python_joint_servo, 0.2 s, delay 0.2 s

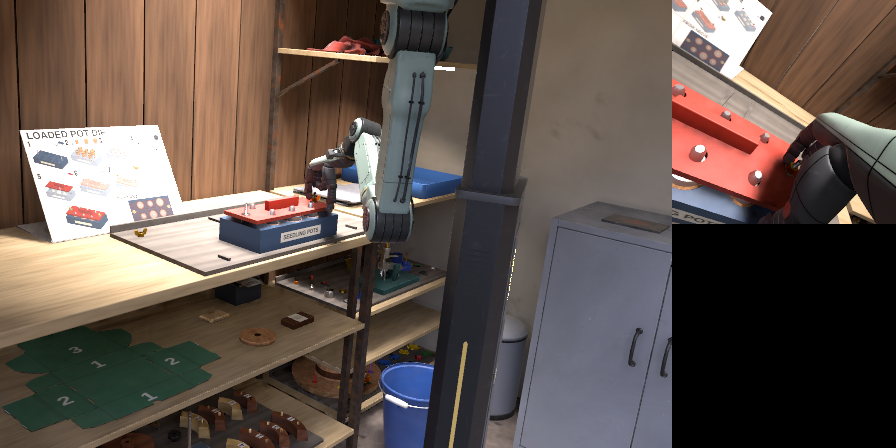R joints 61 1 122 20 -82 -24, 386 -374 115, 11 -8 -99, 83 -53 14, 53, tips 20 5 149, 20 101 151, 8 52 89, -13 48 79. Torso joints 703. Base. Camera -223 1355 528, 29 -92 -25, -94 -32 8
arm.servo_j([1.072, 0.014, 2.133, 0.346, -1.437, -0.423])
arm.gripper.move(0.053)
arm.move_thumb(0.020, 0.005, 0.149)
arm.move_index(0.020, 0.101, 0.151)
arm.move_middle(0.008, 0.052, 0.089)
arm.move_ring(-0.013, 0.048, 0.079)
torso.move(0.703)
base.move(0.000, 0.000, 0.000)

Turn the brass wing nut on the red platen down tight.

arm.servo_j([1.170, 0.040, 2.103, 0.413, -1.462, -0.503])
arm.gripper.move(0.057)
arm.move_index(0.020, 0.110, 0.149)
